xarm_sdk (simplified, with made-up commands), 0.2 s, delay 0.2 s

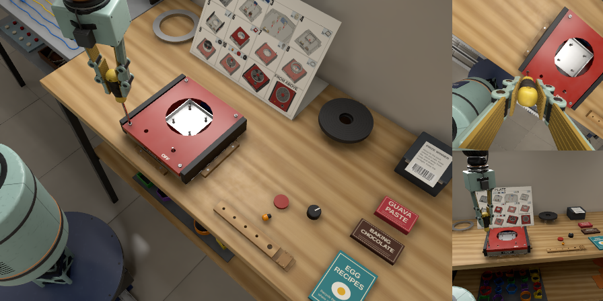R 154 -401 222, 0 0 -100, -35 -94 0, 30. Base. Camera -534 -585 947, 54 -6 -84, -12 -99 0
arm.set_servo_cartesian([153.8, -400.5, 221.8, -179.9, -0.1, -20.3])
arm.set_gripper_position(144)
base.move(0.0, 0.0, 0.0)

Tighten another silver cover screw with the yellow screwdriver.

arm.set_servo_cartesian([154.0, -399.2, 219.8, -179.9, -0.2, -56.5])
arm.set_gripper_position(97)
base.move(-0.1, 0.0, 0.0)
